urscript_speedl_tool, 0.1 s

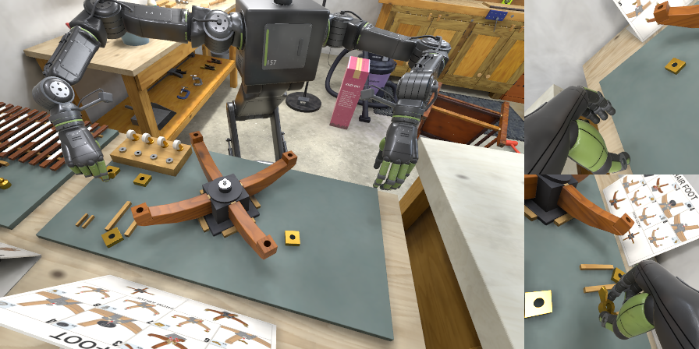R -402 517 470, 0 100 0, 60 0 -80, 7, tips 15 31 124, 15 63 125, 7 44 65, -9 41 58, -21 41 52. L 338 443 449, 1 100 0, 26 0 97, 59, tips 15 -10 124, 21 -83 125, 4 -84 125, -12 -84 122, -27 -83 111. Base. Camera 1385, 5 72 69, 100 -7 0

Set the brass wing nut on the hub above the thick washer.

speedl(in_tool([0.115, 0.118, -0.145, 0.00, -0.02, -0.69]), a=5) # right
rq_move(255) # right
set_thumb([0.001, 0.017, -0.006]) # right
set_index([-0.001, -0.016, -0.006]) # right
set_middle([0.001, 0.005, -0.009]) # right
set_ring([0.000, 0.000, 0.000]) # right
set_little([-0.003, 0.009, -0.009]) # right
speedl(in_tool([0.000, 0.000, 0.000, 0.00, 0.00, 0.00]), a=5) # left
rq_move(99) # left
set_thumb([0.000, 0.000, 0.000]) # left
set_index([0.000, 0.000, 0.000]) # left
set_middle([0.000, 0.000, 0.000]) # left
set_ring([0.000, 0.000, 0.000]) # left
set_little([0.000, 0.000, 0.000]) # left
set_base([0.000, 0.000, 0.00])
